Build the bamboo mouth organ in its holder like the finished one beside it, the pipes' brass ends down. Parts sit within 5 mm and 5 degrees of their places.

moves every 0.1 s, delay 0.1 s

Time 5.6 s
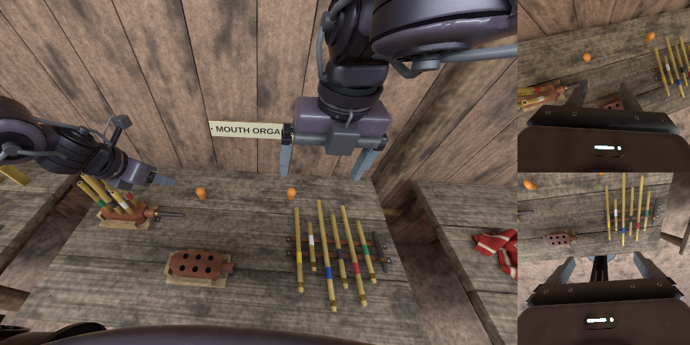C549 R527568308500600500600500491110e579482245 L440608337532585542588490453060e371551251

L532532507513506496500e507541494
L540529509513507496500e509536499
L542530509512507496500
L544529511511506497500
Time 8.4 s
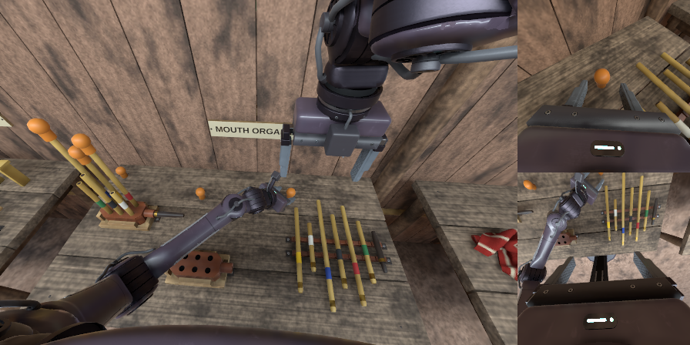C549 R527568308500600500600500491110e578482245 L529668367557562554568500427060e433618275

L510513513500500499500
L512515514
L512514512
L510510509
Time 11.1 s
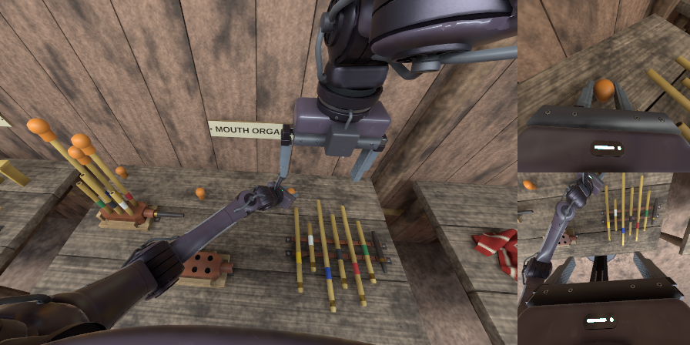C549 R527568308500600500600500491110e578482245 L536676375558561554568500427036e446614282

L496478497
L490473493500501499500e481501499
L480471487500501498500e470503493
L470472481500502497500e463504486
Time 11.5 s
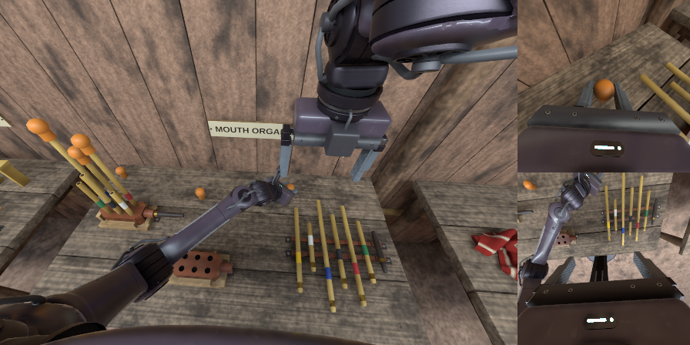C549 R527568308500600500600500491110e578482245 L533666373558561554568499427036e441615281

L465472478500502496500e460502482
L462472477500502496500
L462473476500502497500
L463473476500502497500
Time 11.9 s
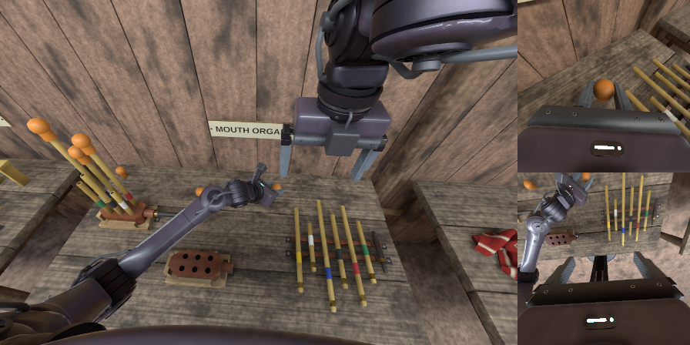C549 R527568308500600500600500491110e579482245 L518654364563558552566496425036e423616273

L463473477500502496500
L462474477500503496500
L461475477500503496500
L460476477501503496500
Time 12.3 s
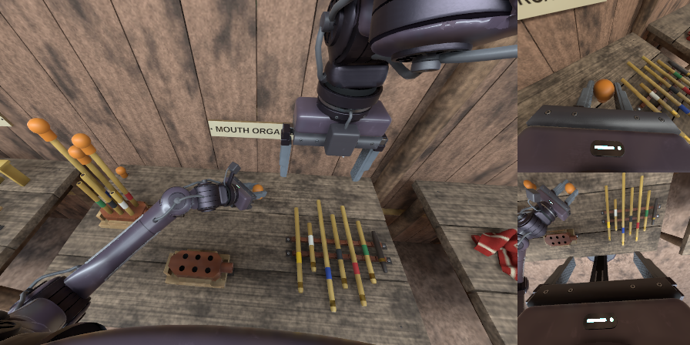C549 R527568308500600500600500491110e578482245 L501643354567555550563493423036e406612264

L459478478502504496500
L459479478502505496500
L458481479502505496500
L457482479502505496500
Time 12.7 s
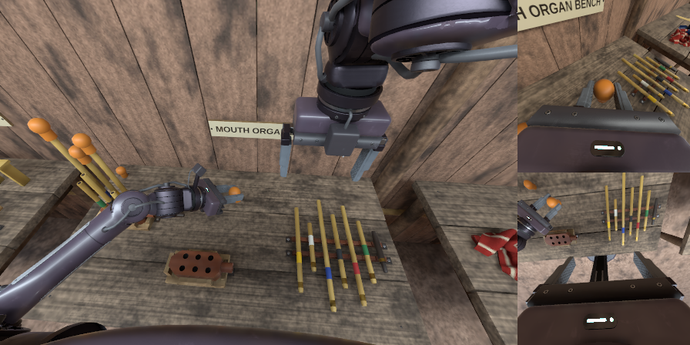C549 R527568308500600500600500491110e579482245 L483633345573550547558492419036e389601253

L457482480503506496500
L459482480503506497500e478461475
L460481479503507498500e488474473
L459479479503507499500e495485471
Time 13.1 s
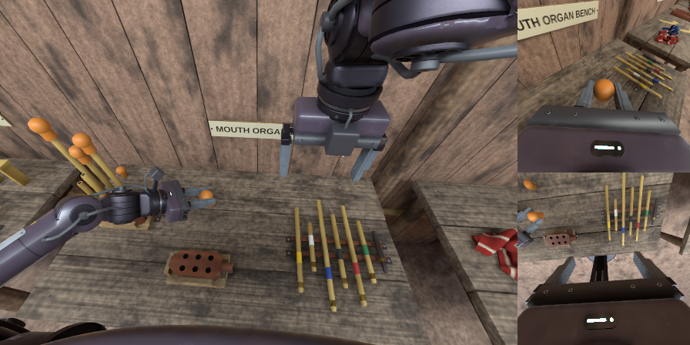C549 R527568308500600500600500491110e579482246 L464626336579545542550492414036e377583241

L459477480502507500500
L459476480502508501500
L459475480502508502500
L459474480502508502500
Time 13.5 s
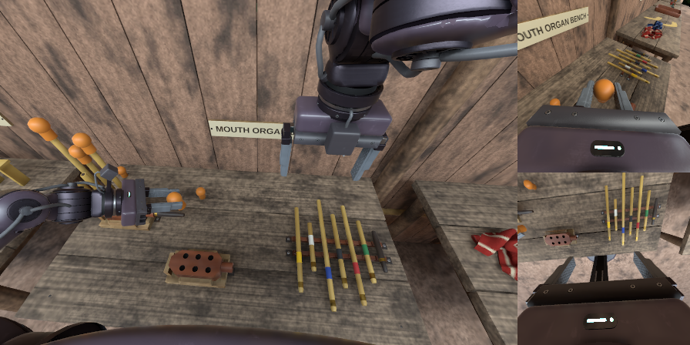C549 R527568308500600500600500491110e579482246 L446616327583544534540496408036e375577229

L461474481501509502500
L464476482501508503500
L473481487501506502500
L483487491501504501500
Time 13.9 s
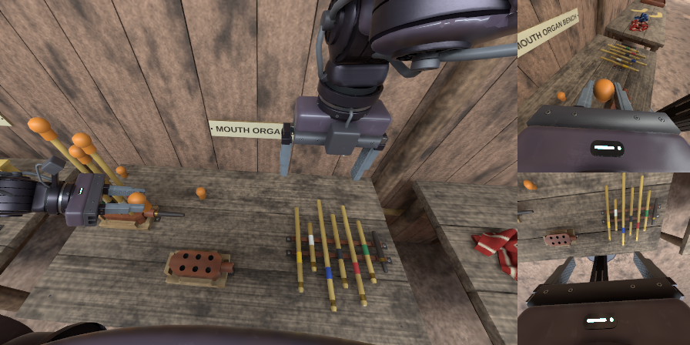C549 R527568308500600500600500491110e579482246 L430605320585547525529499404036e375574226

L492493495
hold
hold
hold
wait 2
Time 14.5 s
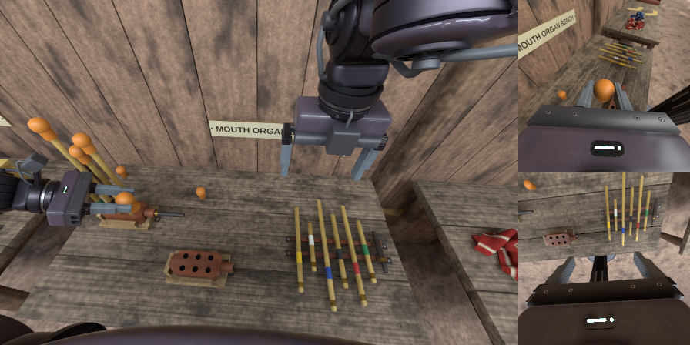C549 R527568308500600500600500491110e579482246 L427603318585547523526500403036e374573226

hold
L502500499
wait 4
R501500499500501500500
R501500499500502500500
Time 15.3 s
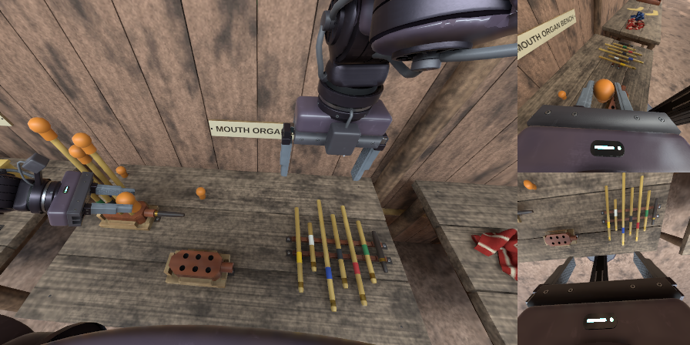C549 R527568308500600500600500491110e579482246 L427603318585547523526500404036e375573226

R501501499500504500500
R501502500500506501500
R501502500500508501500
R501502500500509500500
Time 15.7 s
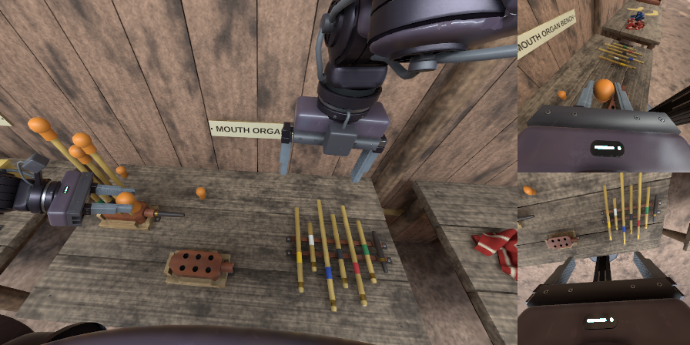C549 R527569309500600500599500484110e579482247 L427603318585547523526500404036e375573226

R500503501499511500500
R499504501499513501500
R500504502500515501500e499501507
R501504502500516501500e498501506
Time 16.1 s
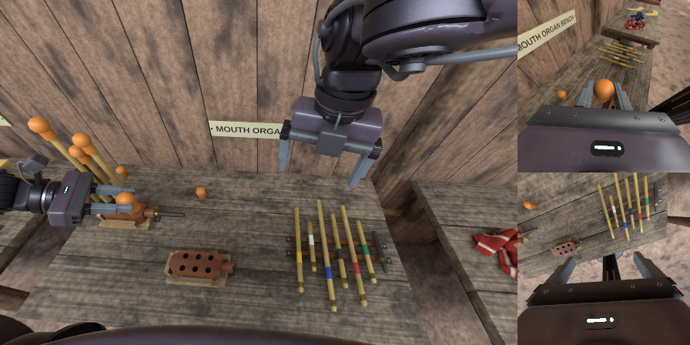C549 R527571309499600499594501466110e580483250 L427603318585547523526500404036e375573226

R500505501499518500500 L501499498
R500506502499520500500
R500507503499521501500
R500508503498522501500
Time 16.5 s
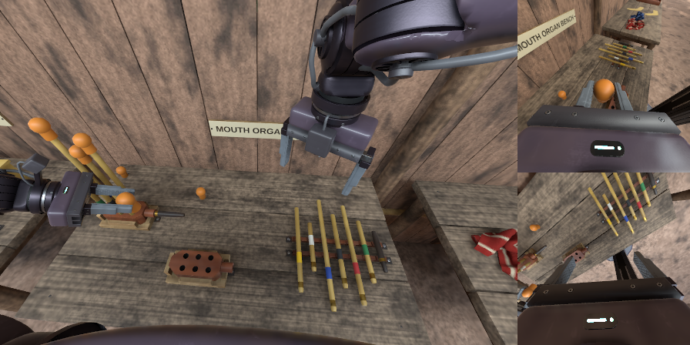C549 R526573311498600498581500441110e580484253 L427603318585547523526500404036e375573226

R500508502498524500500e500504511
R500508502498525500500e499504511
R499509502498526500500e501505513
R499509503498528500500e502506514
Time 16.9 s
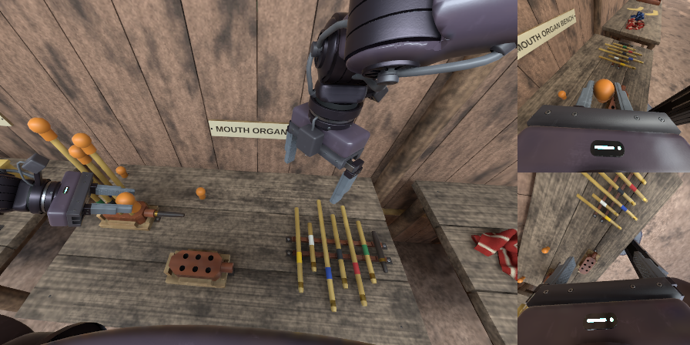C549 R526577313497600495553498416110e581486258 L427603318585547523526500404036e375573226

R500510503498530500500e502507514
R501511503498531499500e502508514
R501511503497532499500e502509515
R500512503497533499500e502510515
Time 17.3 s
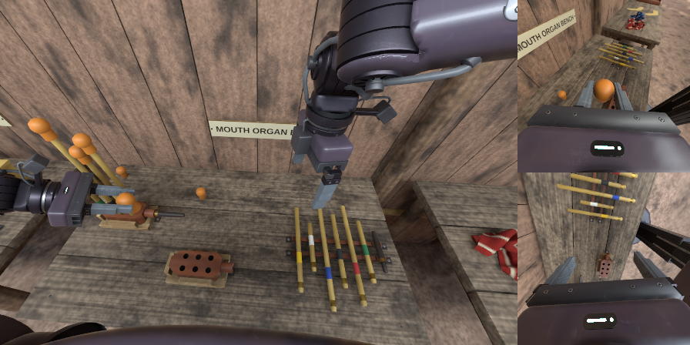C549 R525582315495600494510494401110e583489263 L427603318585547523526500404036e375573226

R500512503497533499500e502510515
R501513502496535498500e502511516
R501513502496536498500e502511516
R501514502496536497500e502512515
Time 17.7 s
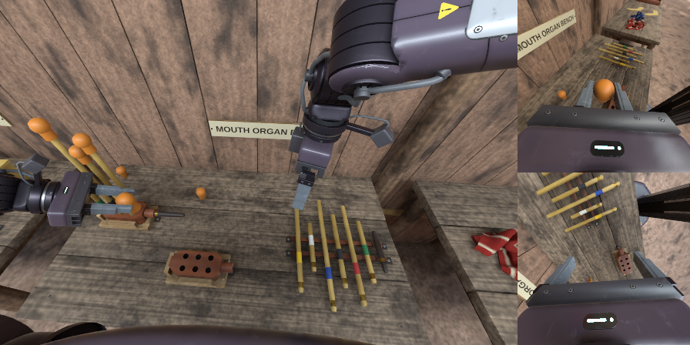C549 R525588316494599491459489410110e584494270 L427603318585547523526500404036e375573226

R501514502496536497500e501512515
R501515501496537497500e502513515
R502515501496538496500e502514515
R502516500495538496500e502514514
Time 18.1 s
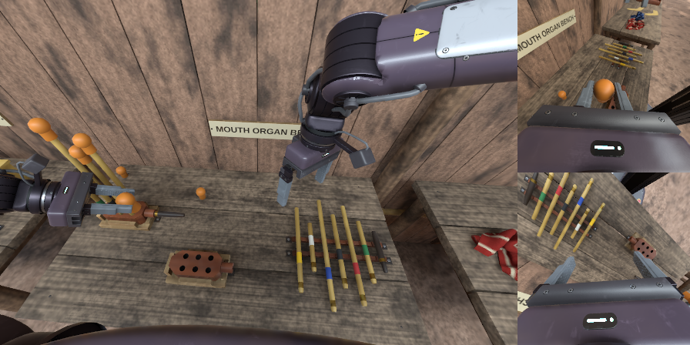C549 R525595318493599488416487447110e586499276 L427603318585547523526500404036e375573226

R502516500495539496500
R502516500495539495500
R502516500495539494500
R503516499495539494500e501514512
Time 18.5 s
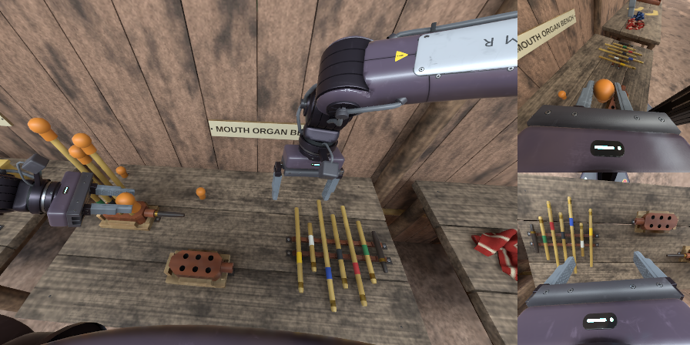C549 R526602318492598485400492504110e588506282 L427603318585547523526500404036e375573226

R503517498495538494500e501514510
R503517497495538494500e501516511
R504517498494538493500e501517511
R504516498494538493500e501517511
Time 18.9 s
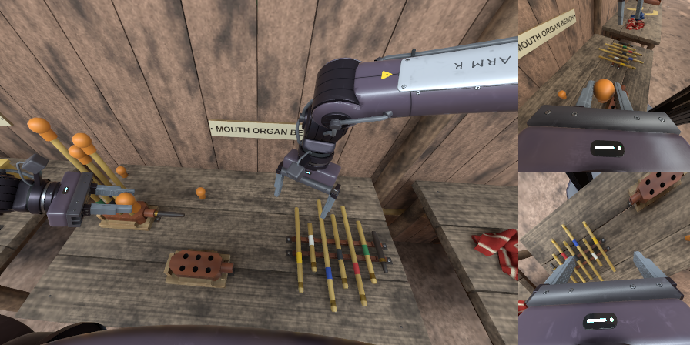C549 R526610318491598482419504558110e589513286 L427603318585547523526500404036e375573226

R504517497495538492500e501517510
R504516496495537492500e501517509
R505516495495536491500e501517508
R504516495495535491500e500516508
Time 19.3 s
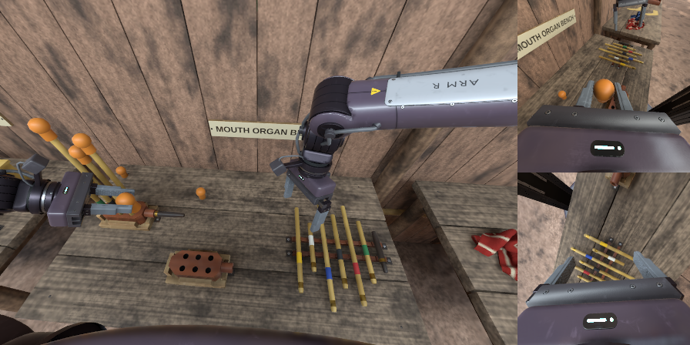C549 R528617317492597478465518592110e590520290 L427603318585547523526500404036e375573226

R504516495495534491500e500517508
R505516494495533491500e500516507
R505515494495532491500
R505514494495531491500
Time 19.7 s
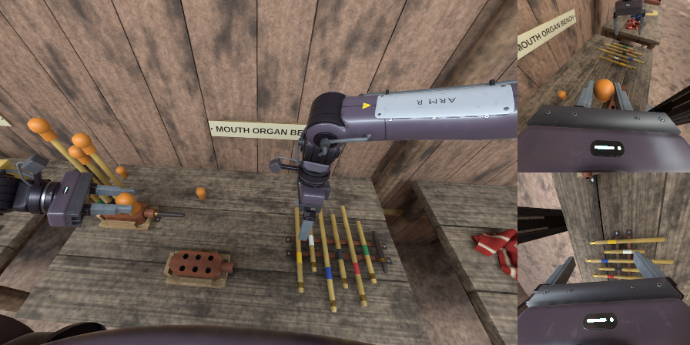C549 R529625315493596474517527595110e591527293 L427603318585547523526500404036e375573226

R505514494496530491500
R505514493496529491500
R504513493496528491500
R504513493497526491500
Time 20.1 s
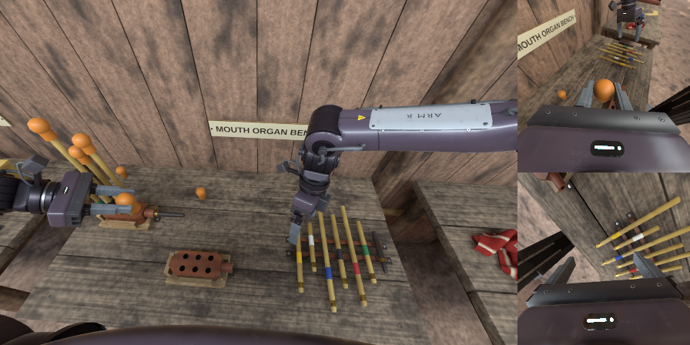C549 R531631313494595470561527575110e593534295 L427603318585547523526500404036e375573226

R505512493497525491500
R505511493497524492500
R504510494497522492500
R504510494497520492500
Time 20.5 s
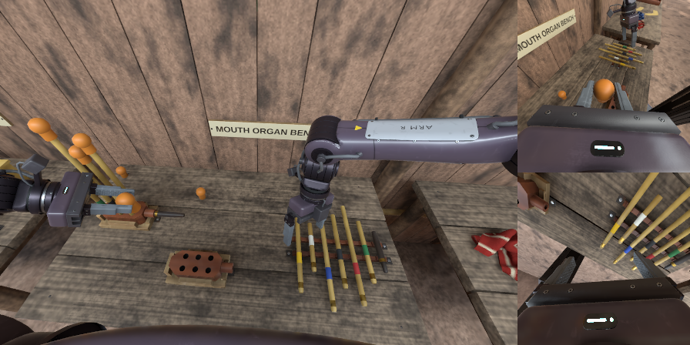C549 R533636310495595468587520545110e594540295 L427603318585547523526500404036e375573226

R504509494497519493500
R504508494498517494500
R504508494498515494500
R504507494498514494500
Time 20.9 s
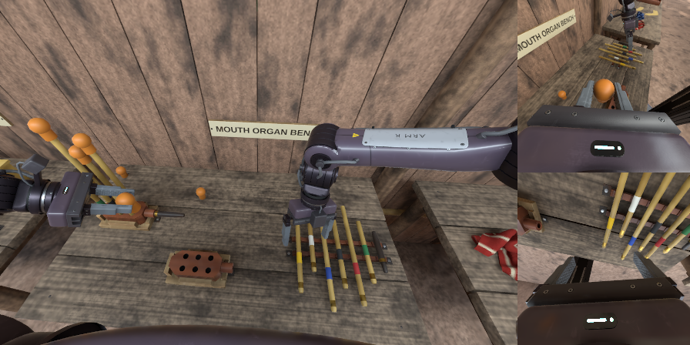C549 R534640308496594465598511518110e594545296 L427603318585547523526500404036e375573226

R503506495498513495500e499503501
R503504496499511495500 Le498496503
R503503496499509496500
R502503496499507497500
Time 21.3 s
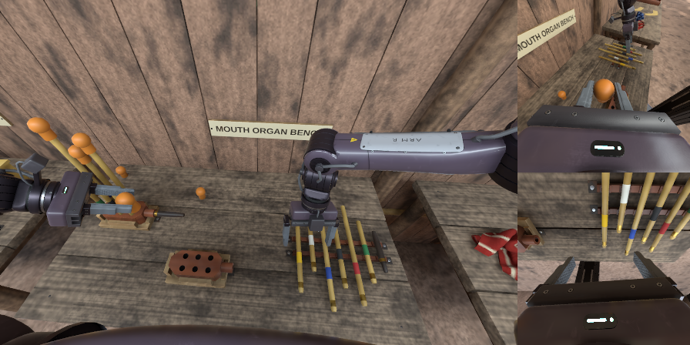C549 R535643306497593463600503500110e594546296 L427603318585547523526500403036e374573226

R502503497499505498500
R501502498500504498500
R501501498
hold
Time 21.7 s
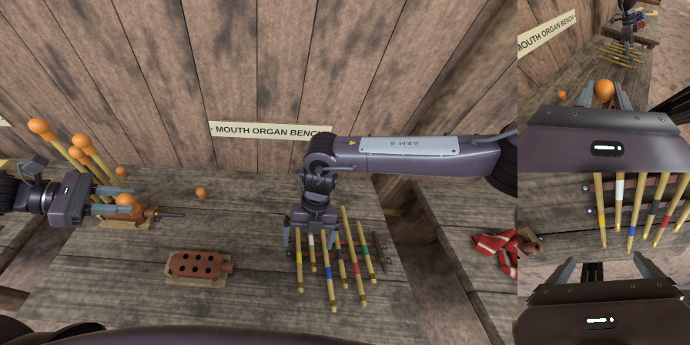C549 R535644306497593463600500492110e594548296 L427604318585547523526500404036e374572226

hold
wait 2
R502499498
hold
hold
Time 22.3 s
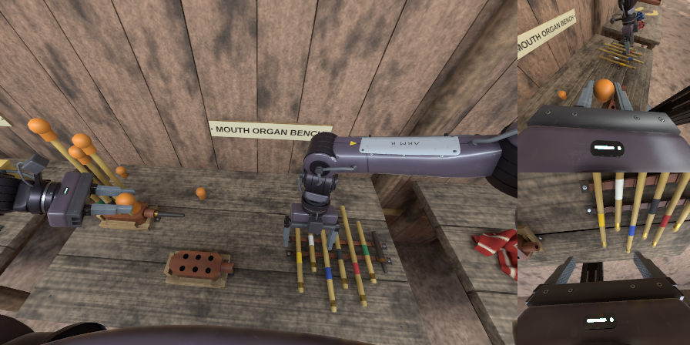C549 R536644306497593463600500492110e594548296 L427604318585547523526500404036e374572226

hold
R501500498500500500460
R501500498500500500460
R501499499500500500460
R501499499
hold
R501500499500500500460
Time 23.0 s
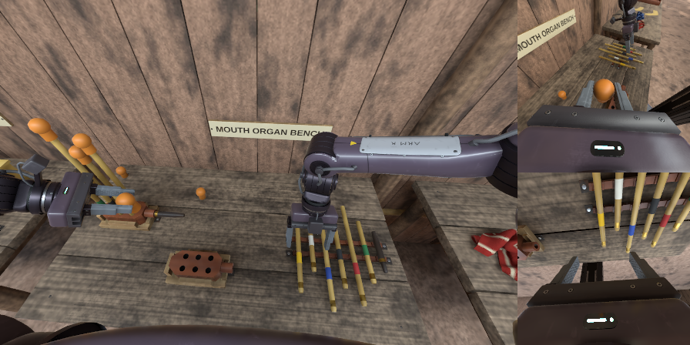C549 R536644305497593463600500492087e595548296 L427604318585547523526500404036e374572226

R501500499500500500460
R501500499500500500464
hold
hold
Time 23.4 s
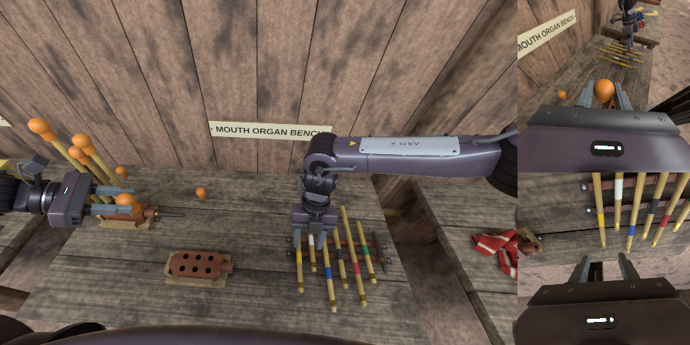C549 R536644306497593463600500492046e594548296 L427604318585547523526500404036e374572226

R501499498
hold
R501501499
R501506499
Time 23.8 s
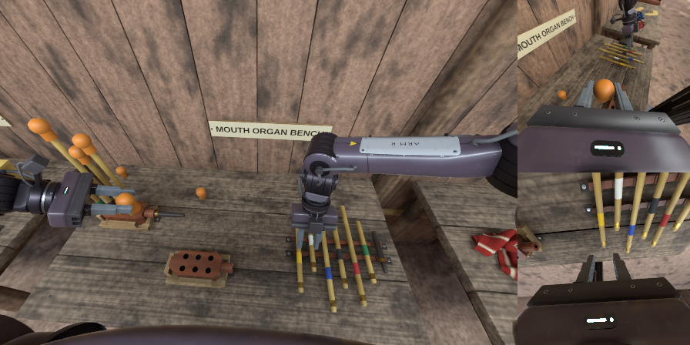C549 R536644305497593463600500492034e595548296 L427604318585547523526500404036e374572226

R501514499
R501523499
R500531499
R500535499
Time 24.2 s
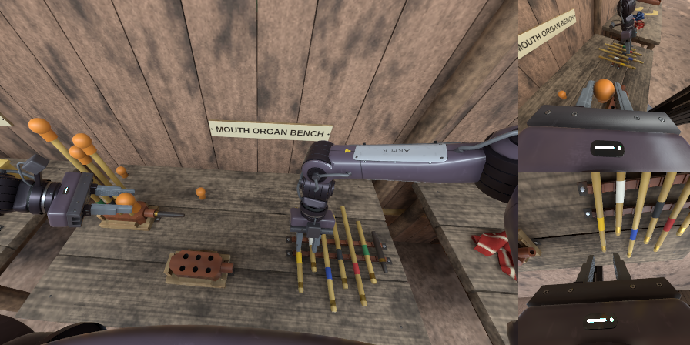C549 R536652305497593462600500492034e593551297 L427604318585547523526500404036e374572226

R501536499
R501536499
R500535498
R500533499e487518503
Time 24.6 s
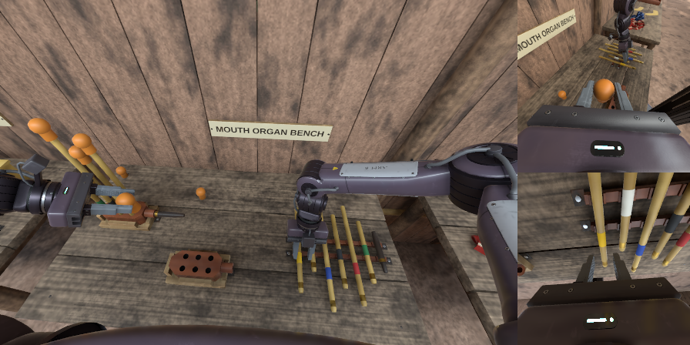C549 R536669305497593462600500492034e589561298 L427604318585547523526500404036e374572226

R501528499
R501520499
R501513499
R501505499
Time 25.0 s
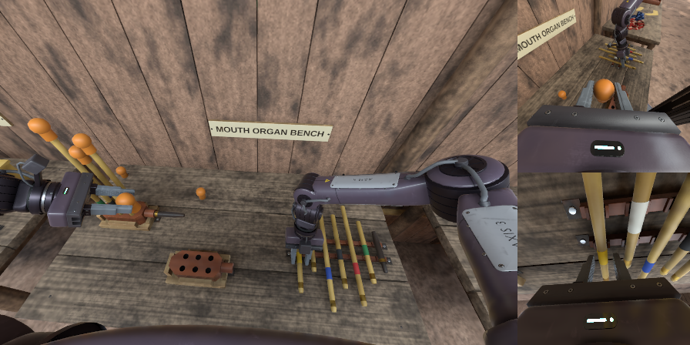C549 R535680305497593462600500492034e585568299 L427604318585547523526500404036e375572226

hold
hold
R501499499500500500466
hold
hold
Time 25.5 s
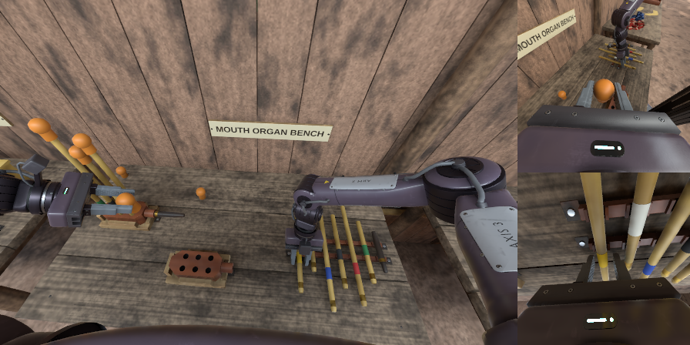C549 R536680305497593462600500492034e585569299 L427604318585547523526500404036e374572226

hold
hold
hold
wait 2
R500494499
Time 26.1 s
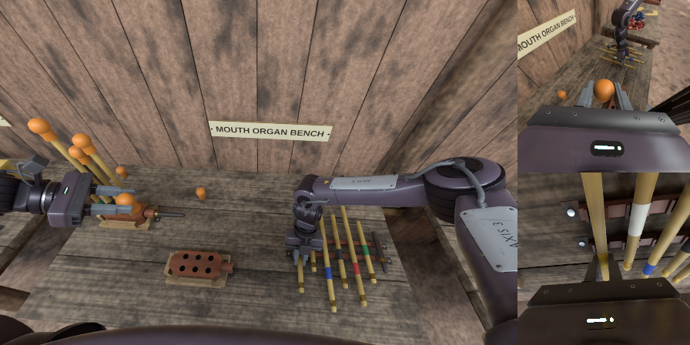C549 R536680305497593462600500492014e585569299 L427604318585547523526500404036e374572226

R500487499500500501500
R500479500501499502500
R498476499503497503500
R494479499506494506500
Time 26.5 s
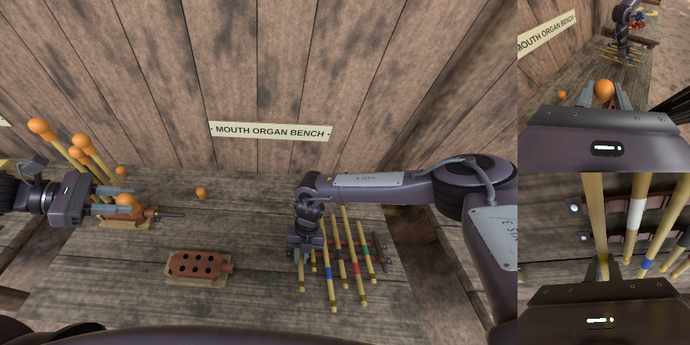C549 R535675305496593463600501493014e588566298 L427604318585547523526500404036e375572225

R491485499509491509500
R489488499511490511500
R488488499511490512500
R488488499511490512500
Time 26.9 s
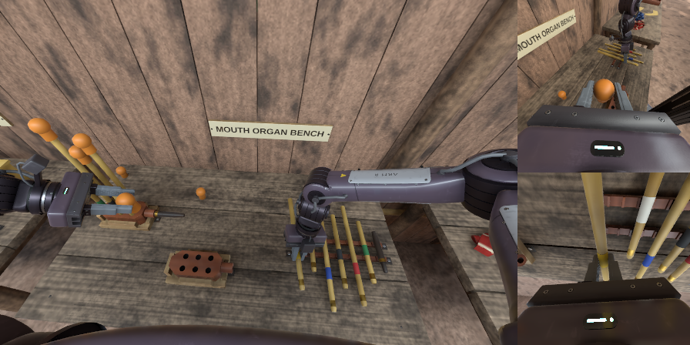C549 R531668305489596474599513506014e595561295 L427604318585547523526500404036e374572226

R488488499511490511500
R487487499511490511500
R486487498512491511500
R485487498513492511500
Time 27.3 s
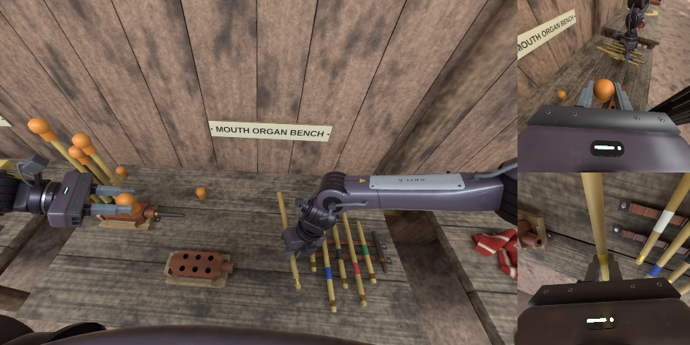C549 R525663305475596487593527524014e603559290 L427604318585547523526500404036e374572226

R484486498513492511500
R483486497513493510500
R483486497514494510500
R482485497515494511500
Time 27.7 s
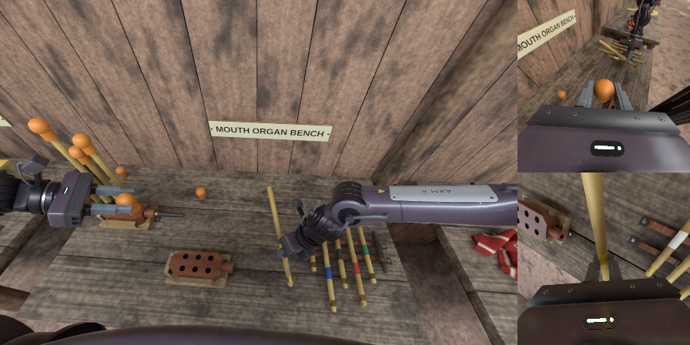C549 R518657305461592502584535541014e609559285 L427604318585547523526500404036e374572226

R482485497515494511500e510503488
R481484496515495511500
R480484496515496510500
R479484496515496510500
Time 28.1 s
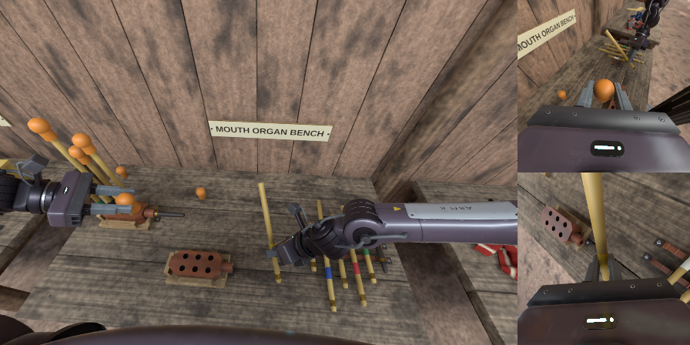C549 R509650304446582519574536556014e614561279 L427603318585547523526500404036e374572226

R477484496515496510500
R474486497516498509500
R470487497516499508500e489519507
R465488498516499506500
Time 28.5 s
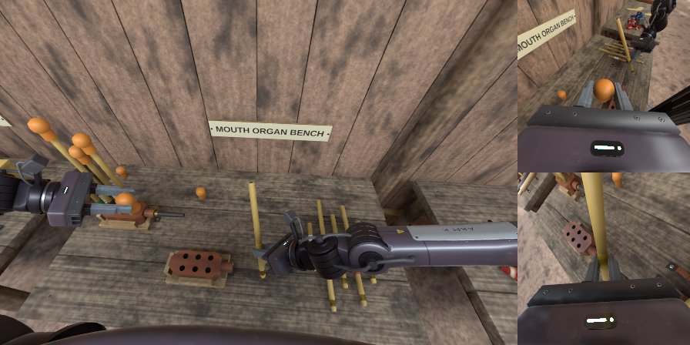C549 R498644303434568533567531568014e615567276 L427603318585547523526500404036e374572226

R460489499516500504500
R454491500516503503500e460536522
R450492500516504503500e447538523
R448492500517504502500e438538520
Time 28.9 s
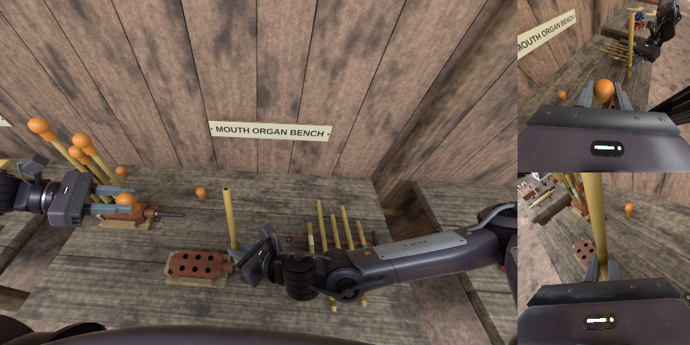C549 R481639303431554548565518573014e603579284 L427603318585547523526500404036e374572226

R449493501516504501500e432533515
R456500503512504501500e440525509
R465506506509503501500e454517503
R479509508505501501500
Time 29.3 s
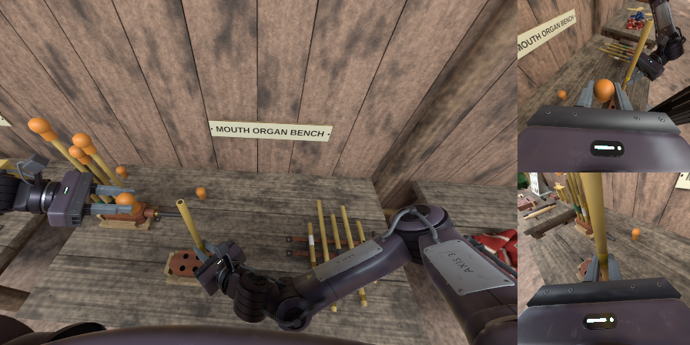C549 R459638304434541563570503572014e577593291 L427603318585547523526500404036e375572226

R490509507
R497505504
hold
R500499498
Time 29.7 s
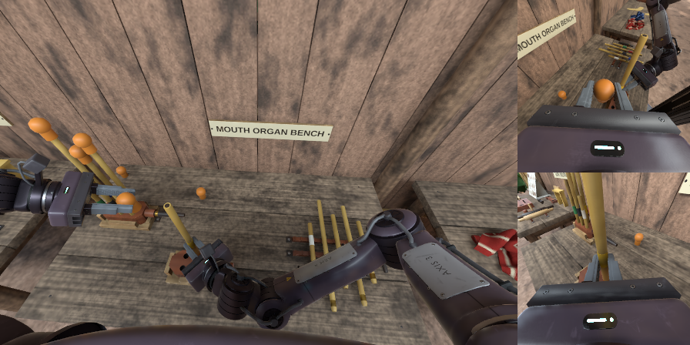C549 R453642308434538565570501571014e570596290 L427603318585547523526500404036e375572226

hold
hold
hold
R501502499
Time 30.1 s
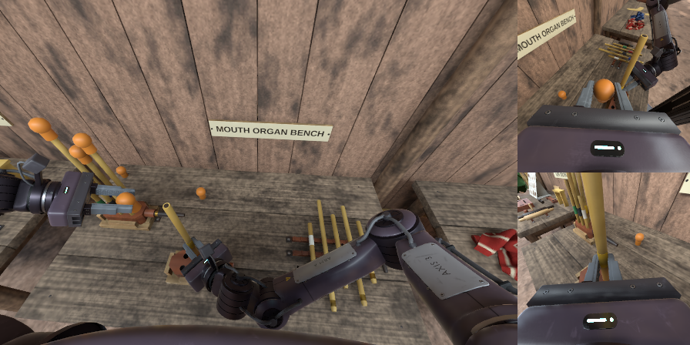C549 R453641308434538565570501571014e570596291 L427603318585547523526500404036e375572226

R500505498501500500500
R500507498
R501508499
R501510499
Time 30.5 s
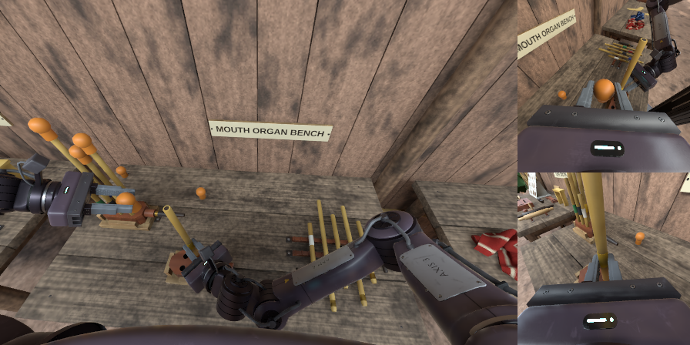C549 R452644308434537565570500571014e569597290 L427603318585547523526500404036e375572226

R501512499
R501513499e495503498
R501513499e495503499
R501511499
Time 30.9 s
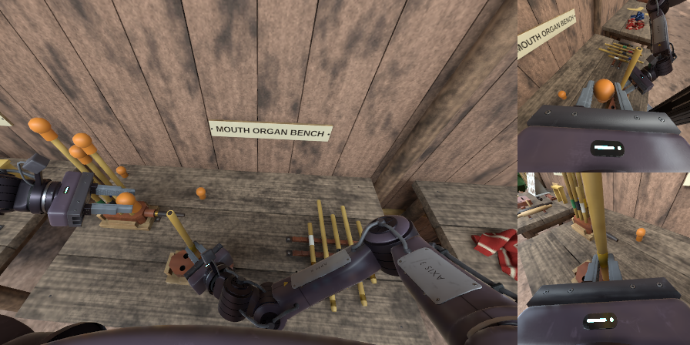C549 R452649308434537565570500571014e568599289 L427603318585547523526500404036e375572226

R501509499
R501505498
hold
hold
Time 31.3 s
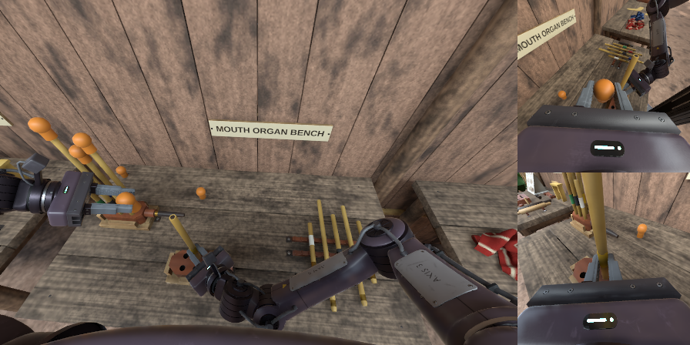C549 R452653308434537565570500571014e567600288 L427603318585547523526500404036e375572226

R501500499500500499510
R501500499500500499508
hold
hold
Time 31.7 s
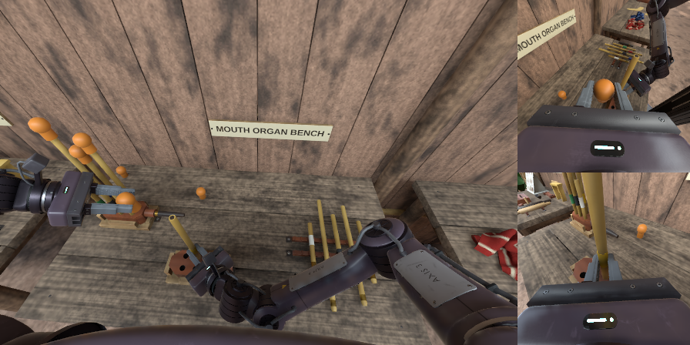C549 R452653308434537565570500571014e566601288 L427603318585547523526500404036e375572226

hold
hold
R503499497 L505495496500502499500
R506498494e505503496 L511490493500506498500
